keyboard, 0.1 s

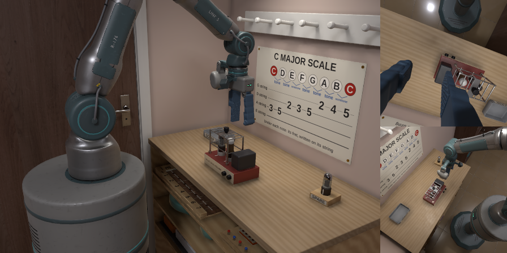R 153 373 1123, 0 100 -1, -52 1 86, 56. Base. Camera 1483, 0 34 94, 100 1 0

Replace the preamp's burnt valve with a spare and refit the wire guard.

> a5 f1 w22 e1 x8
